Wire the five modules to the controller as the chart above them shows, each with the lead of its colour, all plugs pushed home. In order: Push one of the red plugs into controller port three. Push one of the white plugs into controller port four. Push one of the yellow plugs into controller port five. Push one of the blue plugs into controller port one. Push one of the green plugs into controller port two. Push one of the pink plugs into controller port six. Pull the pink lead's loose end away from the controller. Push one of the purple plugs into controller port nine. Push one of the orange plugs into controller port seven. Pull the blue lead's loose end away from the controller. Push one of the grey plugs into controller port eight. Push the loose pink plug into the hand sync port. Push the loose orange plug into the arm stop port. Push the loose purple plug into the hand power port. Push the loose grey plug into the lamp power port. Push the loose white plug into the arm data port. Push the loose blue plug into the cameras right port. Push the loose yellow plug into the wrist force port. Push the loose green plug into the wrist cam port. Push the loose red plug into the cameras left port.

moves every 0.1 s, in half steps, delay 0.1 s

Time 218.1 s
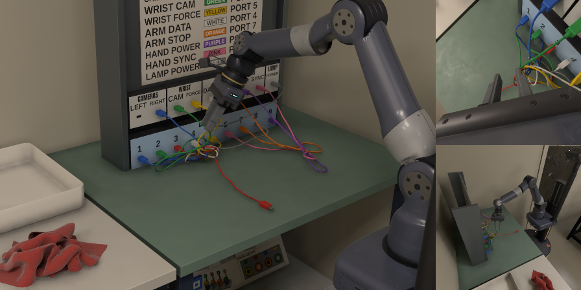C524 R497662645455588485469500595028e577577596

R537522454498436499500
R537522456499438502500
R538522456499438502500
R541522455498436499500
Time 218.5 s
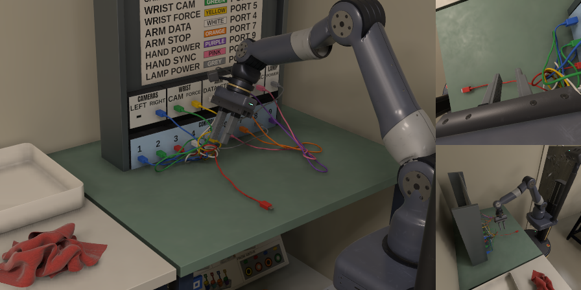C524 R505667635466588466429500570028e576578599

R540524457498436499500
R540524457497436501500
R540524459497438501500
R540524459498438499500
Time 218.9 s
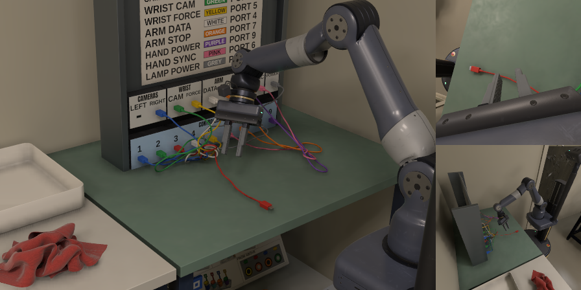C524 R514672626485587453404500530028e574581600

R539524461498436499500
R541524461500436500500
R540524463500438500500
R540524465498438499500
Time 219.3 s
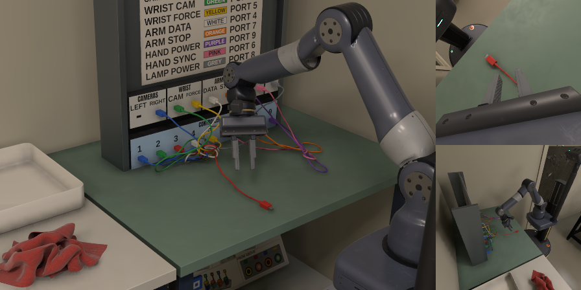C524 R522678618509587451402500482028e570582598

R539528467498438499500
R535530472498440499500
R524526481498456499500
R515522488500474500500
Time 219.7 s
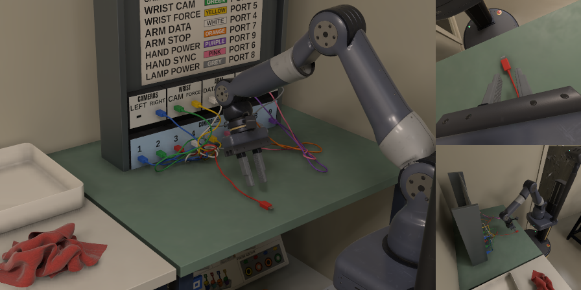C524 R530684611530586458419500441028e566583594

R508512494500488500500
R504502499
hold
hold
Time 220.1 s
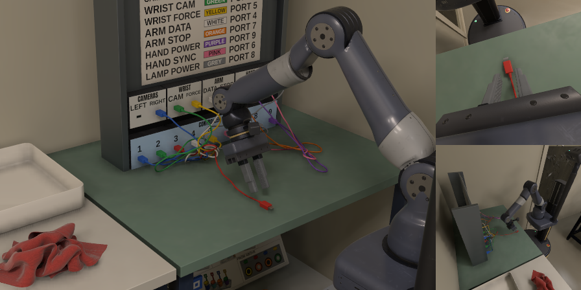C524 R531687610534586461424500435028e564583594

R506510494507502505500
R511522487511502510500
R513526486508502507500
R513528488503500503500
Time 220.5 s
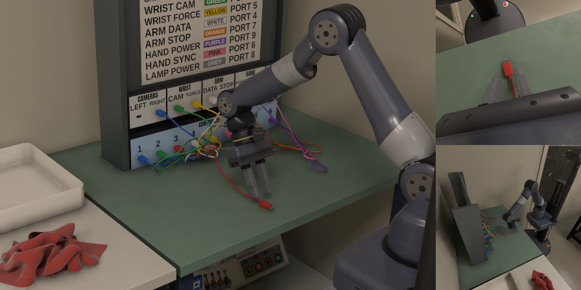C524 R532690608529589465424500435028e565582592

R510524491
R507516492
R506508496
hold
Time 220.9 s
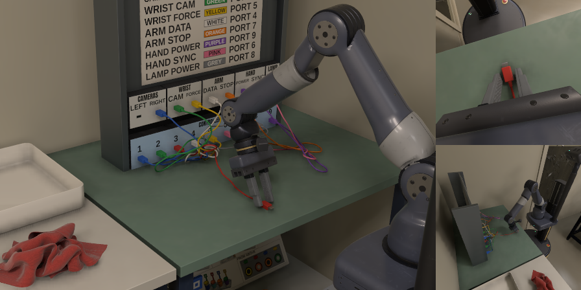C524 R534695607529589466424500435028e565582592

hold
R502500501500500500472
hold
hold
hold
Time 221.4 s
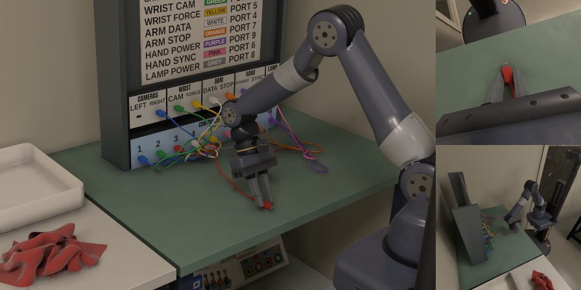C524 R534695607529589466424500435017e565582592

hold
R500492500
R499484502
R499470504
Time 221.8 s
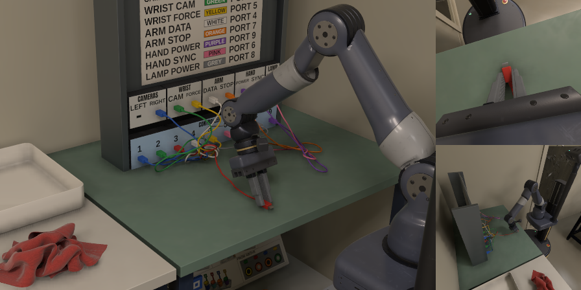C524 R534694607529589465424500435016e565582592

R498460506
R498458506
R499466504
R499480502
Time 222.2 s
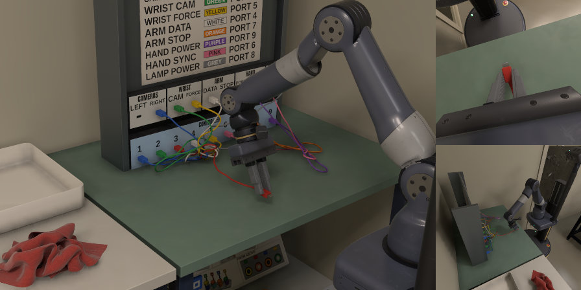C524 R533686608529589466424500435016e567579590

hold
hold
hold
hold
R477484507500528500500
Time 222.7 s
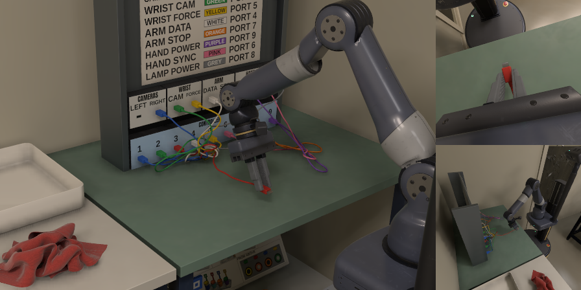C524 R533685608529589465424500435016e568578590

R450470516500556500500
R440464521500566500500
R440466521502566501500
R440466521502564501500
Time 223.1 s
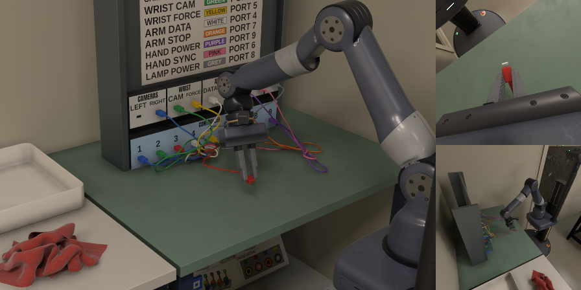C524 R522679611514589457405500469016e568579592

R441464524499564502500
R441464524499566502500
R441466524499566502500
R438466525500566500500
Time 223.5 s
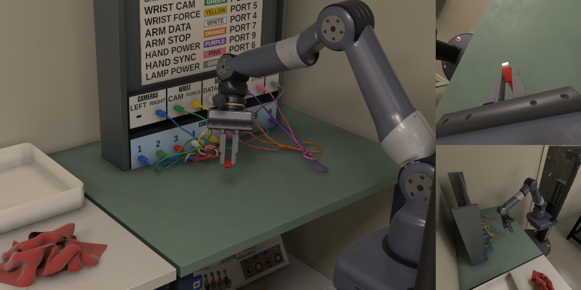C524 R509672617493589456401500517016e570580594

R440464528502564501500
R442464527502564501500
R442464527499564502500
R441464528499564502500
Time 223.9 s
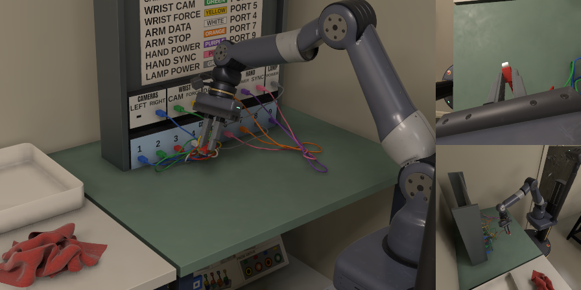C524 R495664623473590465421501562016e571579593

R443466529502564501500
R443464529502566501500
R445464530499566502500
R445464530499564502500
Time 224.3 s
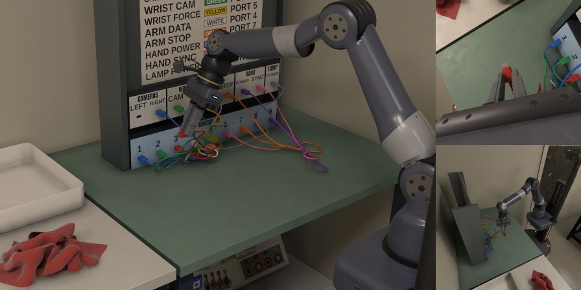C524 R482657629459590481459501591016e570578591

R446464532502564501500
R446464532502566501500
R449468531500566500500
R455480531499564502500
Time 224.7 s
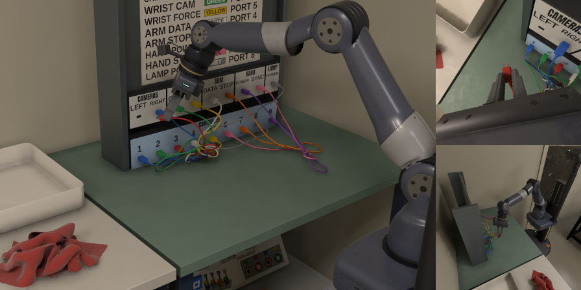C524 R470649636456590503507500600016e566579589

R461494533501566503500
R468514531502566501500
R474532531500566500500
R479544537499562502500
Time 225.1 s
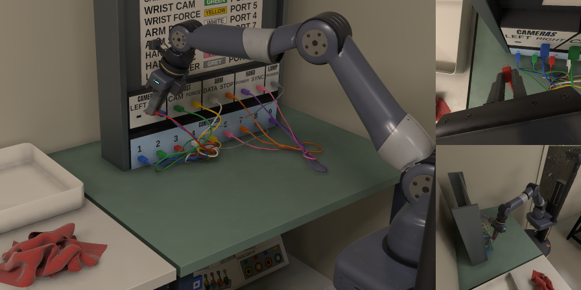C524 R462650643462590523553500585016e558585588

R481546538501556503500
R486528527502534501500
R490508516
R497496508499502502500
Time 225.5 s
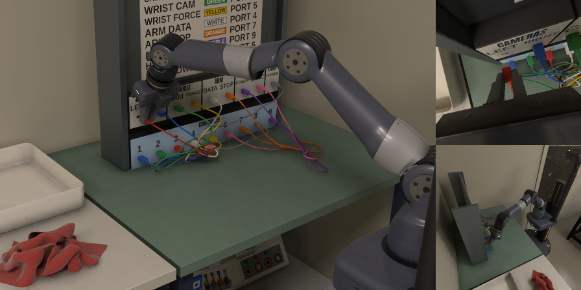C524 R457658650472589535578500563016e549596590

hold
R503498499500500500500
hold
hold
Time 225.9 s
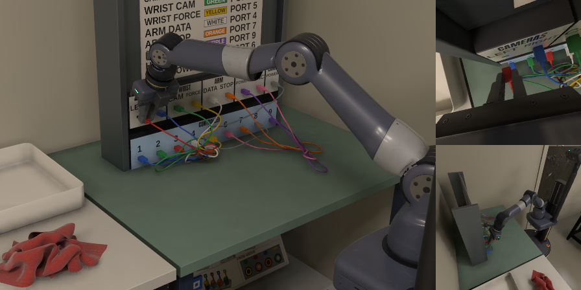C524 R457658650472589535578500563016e548597591

R501498509500502500500
R500500517
R498502518500502500500
R495498513
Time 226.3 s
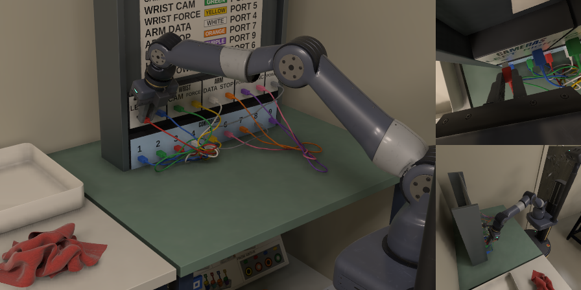C524 R456659653472590535579500562016e547599592

R492498512
R491498514
R490498516
R489498519
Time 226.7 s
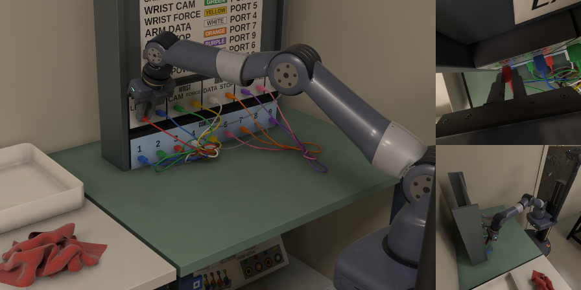C524 R455659654473590534579500562016e545604594

hold
hold
R498500506
R504500499
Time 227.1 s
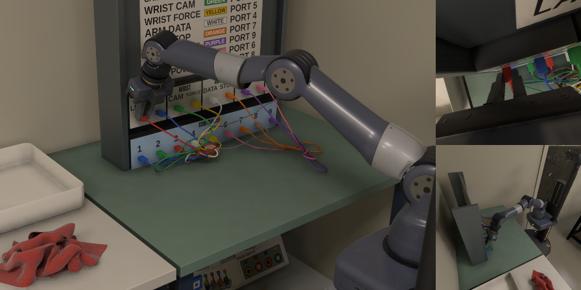C524 R454659655474590534579500562016e544608595

R505500498
hold
hold
R504498501500500500515
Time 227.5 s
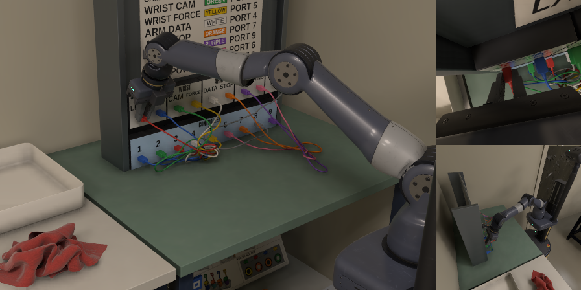C524 R454659655472589535579500562016e545604594

R504498501500500500511
hold
hold
hold
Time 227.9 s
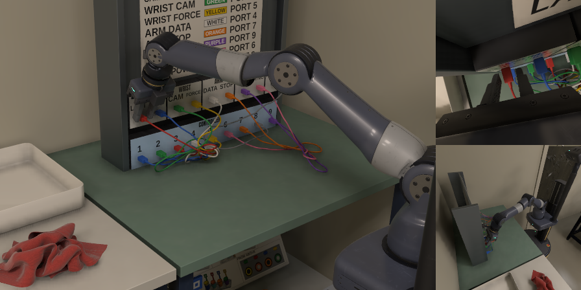C524 R455659655472589535579500562031e545604594

hold
hold
hold
R515466488
R530436481500500500523
